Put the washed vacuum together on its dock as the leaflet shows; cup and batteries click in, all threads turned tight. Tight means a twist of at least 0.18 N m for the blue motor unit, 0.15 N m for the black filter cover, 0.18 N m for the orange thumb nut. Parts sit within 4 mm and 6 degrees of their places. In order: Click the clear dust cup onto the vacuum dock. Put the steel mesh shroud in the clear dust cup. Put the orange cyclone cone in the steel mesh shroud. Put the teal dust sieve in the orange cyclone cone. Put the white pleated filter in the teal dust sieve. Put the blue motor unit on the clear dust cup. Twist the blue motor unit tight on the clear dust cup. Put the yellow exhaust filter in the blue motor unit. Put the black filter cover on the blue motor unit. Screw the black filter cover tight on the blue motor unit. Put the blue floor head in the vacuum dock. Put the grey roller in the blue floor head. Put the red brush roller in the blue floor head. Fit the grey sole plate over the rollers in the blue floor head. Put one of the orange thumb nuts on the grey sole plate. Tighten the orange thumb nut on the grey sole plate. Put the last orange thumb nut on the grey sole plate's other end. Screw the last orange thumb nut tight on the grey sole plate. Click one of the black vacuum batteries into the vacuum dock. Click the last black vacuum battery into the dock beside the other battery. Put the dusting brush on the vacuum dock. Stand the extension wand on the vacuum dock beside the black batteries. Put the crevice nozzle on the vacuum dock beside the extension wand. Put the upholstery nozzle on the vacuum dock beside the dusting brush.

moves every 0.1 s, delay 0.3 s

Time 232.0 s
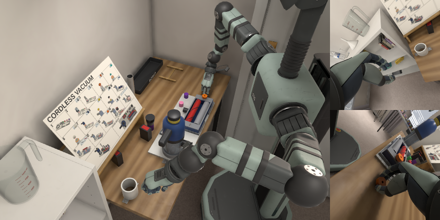C545 R559767550499600501458501409021t513521604i520554605m505555605r492534554e570653563 L493695360500600500600500501026t513480605i520442606m506442605r491466555e577640330

R501497500i499496499r500500498
R500487499t500510498r500500498
R499475497m500494498r500500498
R498464492500499501500r500501498
R496459484500497500500i499495499
R491464472500495500500t501511498e488465474
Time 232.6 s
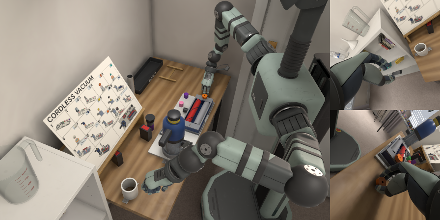C545 R559765550499600501458501409020t513521604i520553605m505555605r492534550e570651562 L493695360500600500600500501026t513480605i520442606m506442605r491466555e577640330

R487474462500492500500r499501499e486472473
R483485456500490500500t501512497
R480493452500489500500m500493498
R478497452500488500500r500501499
R477497453500487500500
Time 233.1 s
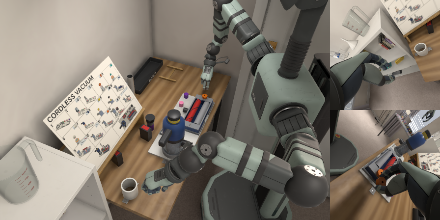C545 R555747538499600502465501406020t512521604i519553605m505555605r492535548e564634550 L493695359500600500600500501026t513480605i520442606m506442605r491466555e577640330

R477497452499487500500
R477498452499488500500
R478500452500489500500
R479502453500489501500
R483506454499490501500
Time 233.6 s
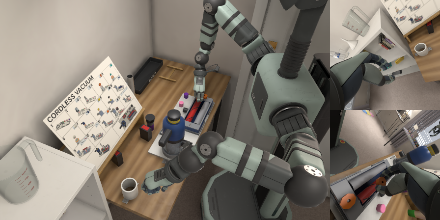C545 R544745515499600502485502401020t513521604i519553605m505555606r491536547e551630534 L492695359500600500600500501026t513480605i520442606m506442605r491466555e578640330

R486509459499492500500
R491512469500495500500
R496513481500497501500
R499508492
hold
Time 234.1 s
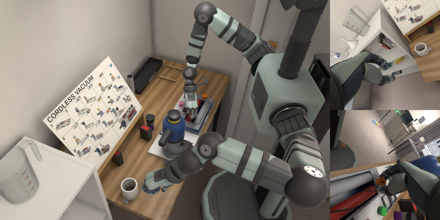C545 R532747488498600501506501400020t513521604i519553605m505555606r491536546e541633517 L493695359500600501600500501026t513480605i520442606m506442605r491466555e578640330

R501500501
hold
hold
hold
R501499502
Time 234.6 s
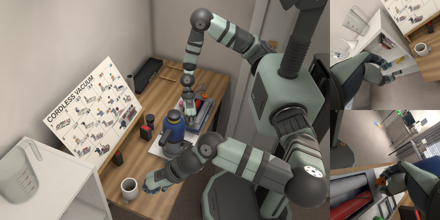C545 R530751481498600501510501400020t513521604i519553605m505555606r491536546e538637513 L493695359500600501600500501026t513480605i520442606m506442605r491466555e578640329

R501500503
R501500502
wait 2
R501500499499500501500
R502500499498500502500
R502501500
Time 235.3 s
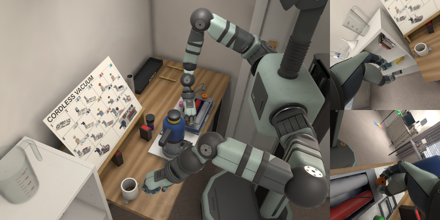C545 R530751481498600501510501400020t513521604i519553605m505555606r491536546e538637514 L493695359500600501600500501026t513480605i520442606m506442605r491466555e578640329

R502502500
R501503500
R501505500
R501507501
R501508501
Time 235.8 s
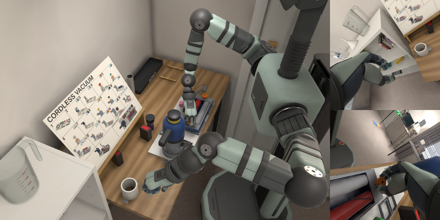C545 R530752481496600499510500400020t513521604i519553605m505555606r491536546e537638515 L493695359500600501600500501026t513480605i520442606m506442605r491466555e578640329

hold
hold
hold
R500501501500508500500t500513497i500495498m500493497
R500501500500517500500t500514496i500494498m500492497
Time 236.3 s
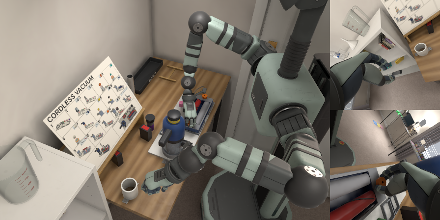C545 R530755480496600499510499400020t512521604i519553605m505554605r491536546e536641515 L493695359500600501600500501026t513480605i520442606m506442605r491466555e578640329

R500501500501527500500t500515496
R500501501501534500500t501515496
R500500501500538501500
R499501501500539501500
R499501501500538500500
